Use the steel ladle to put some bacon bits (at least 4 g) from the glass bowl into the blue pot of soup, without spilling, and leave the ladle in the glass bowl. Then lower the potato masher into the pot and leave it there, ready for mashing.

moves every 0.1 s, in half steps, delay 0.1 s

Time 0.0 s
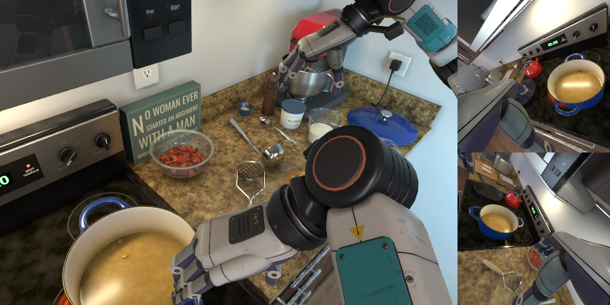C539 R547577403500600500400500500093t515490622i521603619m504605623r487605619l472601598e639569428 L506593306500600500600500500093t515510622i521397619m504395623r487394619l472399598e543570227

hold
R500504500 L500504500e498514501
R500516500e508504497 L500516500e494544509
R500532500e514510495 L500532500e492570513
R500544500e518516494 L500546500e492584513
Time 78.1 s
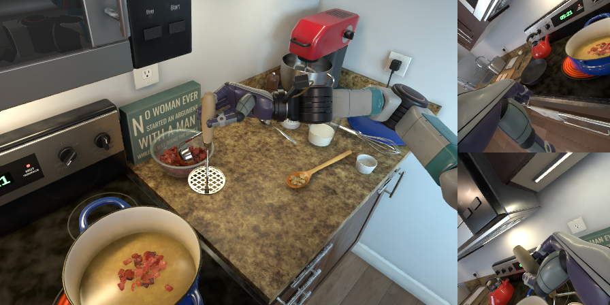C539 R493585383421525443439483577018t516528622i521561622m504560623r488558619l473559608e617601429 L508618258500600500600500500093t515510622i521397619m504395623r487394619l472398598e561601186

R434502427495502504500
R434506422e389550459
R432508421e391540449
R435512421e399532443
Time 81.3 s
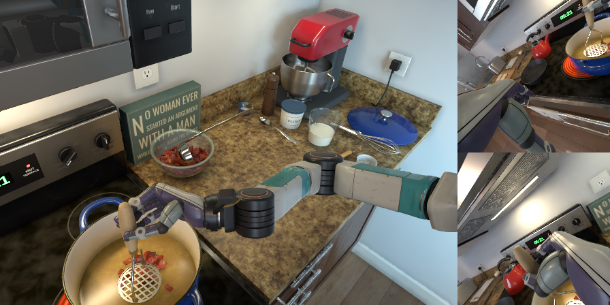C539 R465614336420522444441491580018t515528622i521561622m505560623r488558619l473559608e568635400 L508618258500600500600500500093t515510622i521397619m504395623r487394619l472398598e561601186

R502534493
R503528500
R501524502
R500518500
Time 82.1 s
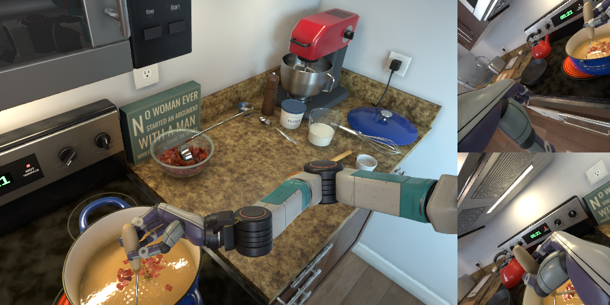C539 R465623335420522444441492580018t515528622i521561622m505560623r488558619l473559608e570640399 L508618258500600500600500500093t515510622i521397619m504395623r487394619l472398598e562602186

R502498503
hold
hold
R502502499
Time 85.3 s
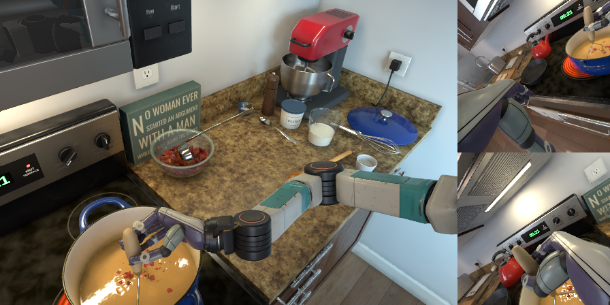C539 R465626335420522444441492581023t517525622i522563623m505562623r488560619l473561608e571641399 L508618258500600500600500500093t515510622i521397619m504395623r487394619l472398598e561602186

Rt499496500i500510500m500508500r500511500l501507500
Rt498495500i500511500m500511500r500512500l499514499
Rt499494500i499511500m499512500r500513500l501511499
Rt499493500i499510500m499512500r500512500l500513498
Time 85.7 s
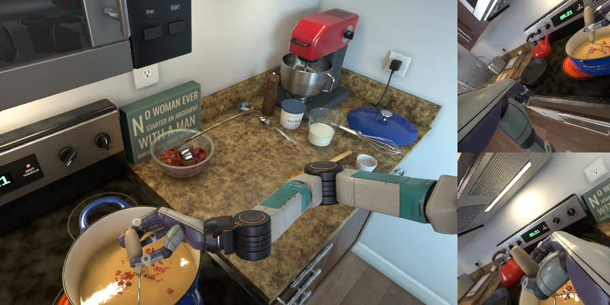C539 R465626335420522444441492581039t516519622i522574623m505573623r488573620l473574608e571641399 L508618258500600500600500500093t515510622i521397619m504395623r487394619l472398598e561602186

Rt499491500i500511500m499512500r500512500l500510498
Rt499490501i500511500m500511500r500512500l499512497
Rt500489500i500511499m500511499r500512500l499511497
Rt500491500i500508499m500509500r500509500l500508497
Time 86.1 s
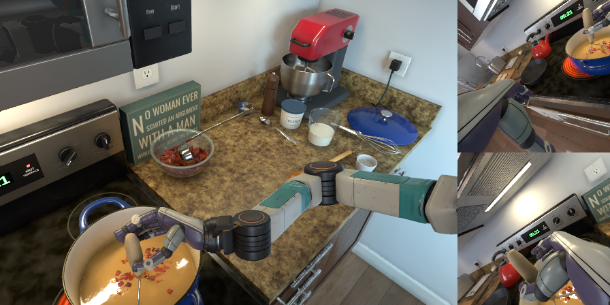C539 R465627335420522444441492581061t515510622i521586623m504586623r488586620l472586605e571641399 L508618258500600500600500500093t515510622i521397619m504395623r487394619l472398598e561602186

Rl500505498 L503498500
Rm500502500
Rl500500501
hold
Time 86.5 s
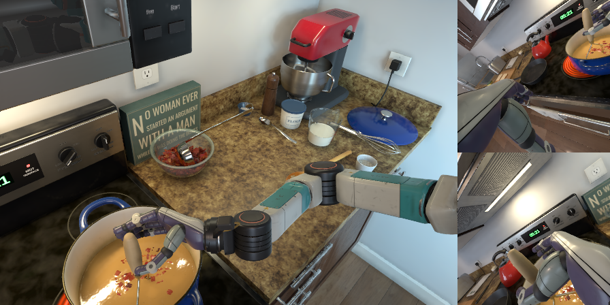C539 R465626335420522444441492580075t515503622i521592622m504593623r488593620l472592603e571641399 L508618258500600500600500500093t515510622i521397619m504395623r487394619l472398598e562602186

Rl500500501
Rl500501500
hold
hold
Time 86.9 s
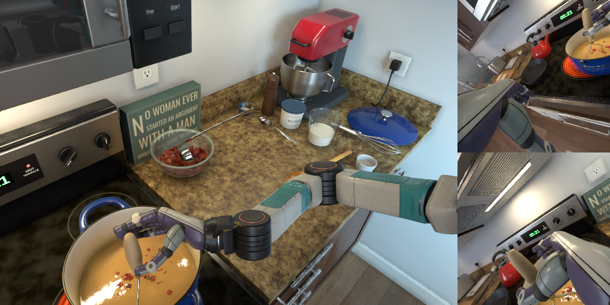C539 R465626335420522444441492581075t515503622i521592622m504592623r488593620l472592603e571641399 L508618258500600500600500500093t515510622i521397619m504395623r487394619l472398598e561602186

hold
hold
hold
R503498500
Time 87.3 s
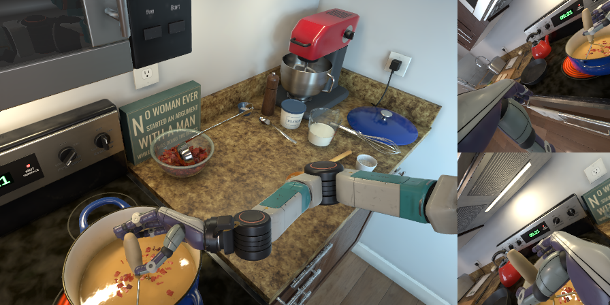C539 R465626335420522444441492581075t515503622i521592622m504592623r488593620l472592603e571641399 L508618258500600500600500500093t515510622i521397619m504395623r487394619l472398598e561602186

R508498504
R516496511
R525492516
R533490520
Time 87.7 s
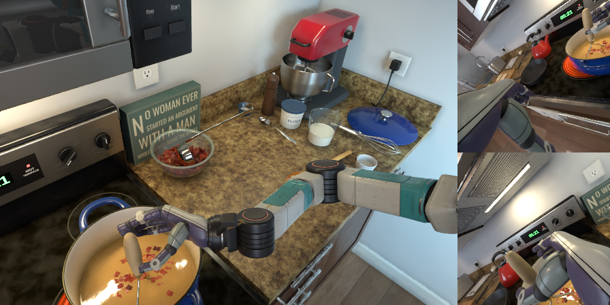C539 R467626337420522444441492581075t515503622i521593622m504592623r488593620l472592603e572641401 L508618258500600500600500500093t515510622i521397619m504395623r487394619l472398598e561602186

R537488522
R544482519
R552472513e527478532
R562460506e524472532
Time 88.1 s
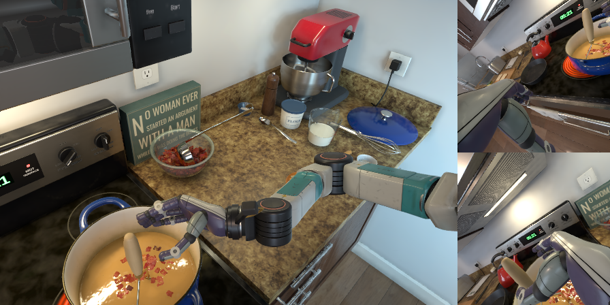C539 R476623341420522444441492581075t515503622i521593622m504592623r488593620l472592603e578639406 L508618258500600500600500500093t515510622i521397619m504395623r487394619l472398598e561602186

R569448498e521470527
R571446494e516472521
R567448492e510472520
R555456493e506478515
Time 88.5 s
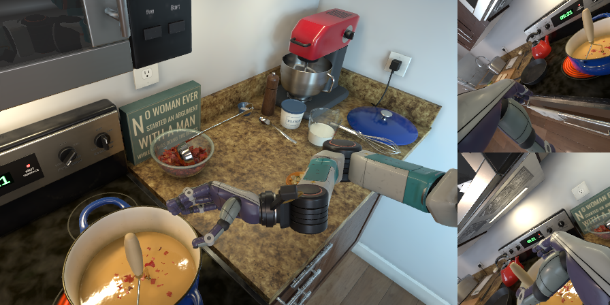C539 R491612341420522444441492581075t515503622i521593622m504592623r488593620l472592603e582633412 L508618258500600500600500500093t515510622i521397619m504395623r487394619l472398598e562601186

R538468497
R522482499
R512492499
R504496499
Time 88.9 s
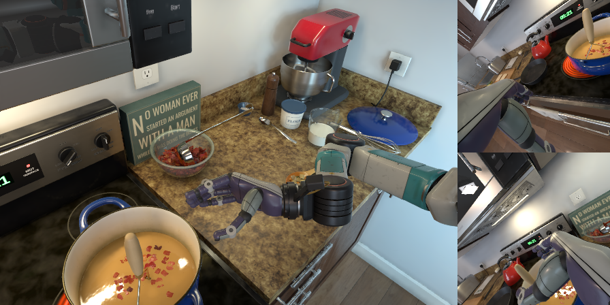C539 R498607341420522444442492581075t515503622i521593622m504592623r488593620l472592603e583630415 L508618258500600500600500500093t515510622i521397619m504395623r487394619l472398598e561602186

hold
L499500498
hold
hold
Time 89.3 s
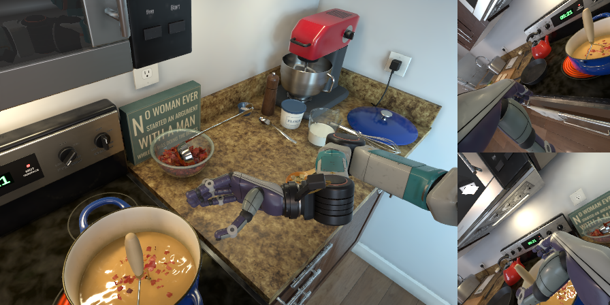C539 R498606341420522444441492581075t515503622i521593622m504592623r488593620l472592603e584629415 L508618258500600500600500500093t515510622i521397619m504395623r487394619l472398598e561602186

R502500499
hold
hold
hold
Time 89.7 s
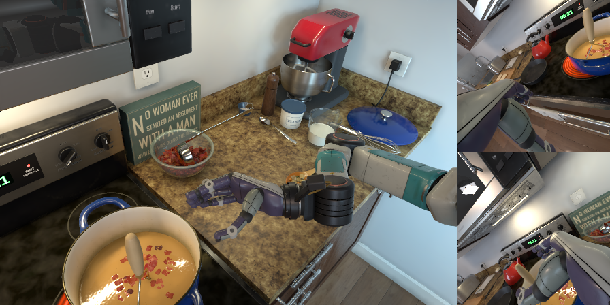C539 R498606340420522444441492580075t515503622i521593622m504592623r488593620l472592603e583630414 L508618258500600500600500500093t515510622i521397619m504395623r487394619l472398598e561602186

hold
hold
hold
hold
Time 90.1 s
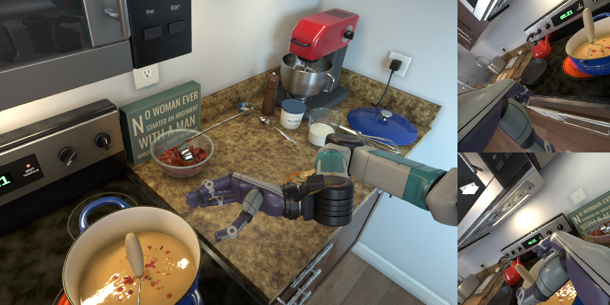C539 R498606340420522444441492580075t515503622i521593622m504592623r488593620l472592603e583630414 L508618258500600500600500500093t515510622i521397619m504395623r487394619l472398598e561602186

hold
hold
hold
hold
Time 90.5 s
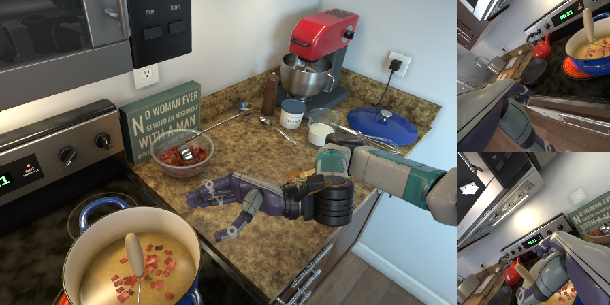C539 R498606340420522444441492580075t515503622i521593622m504592623r488593620l472592603e583630414 L508618258500600500600500500093t515510622i521397619m504395623r487394619l472398598e561602186

hold
hold
hold
hold
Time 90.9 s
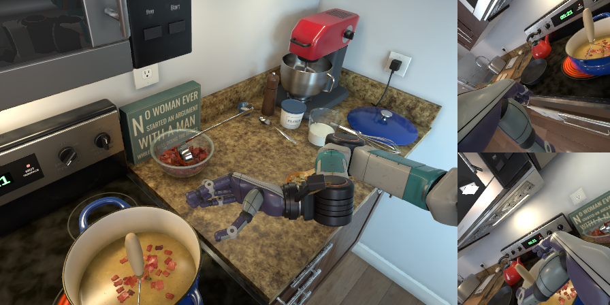C539 R498606340420522444441492580075t515503622i521593622m504592623r488593620l472592603e583630414 L508618258500600500600500500093t515510622i521397619m504395623r487394619l472398598e561602186

hold
hold
hold
hold
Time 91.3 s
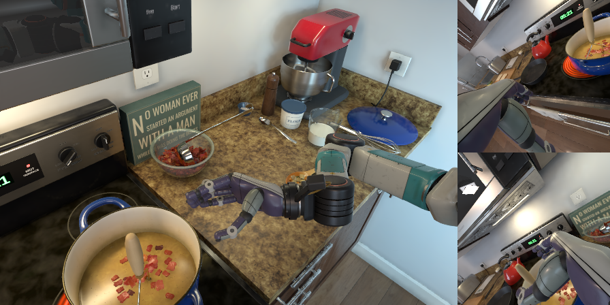C539 R498606340420522444441492580075t515503622i521593622m504592623r488593620l472592603e583630414 L508618258500600500600500500093t515510622i521397619m504395623r487394619l472398598e561602186

done
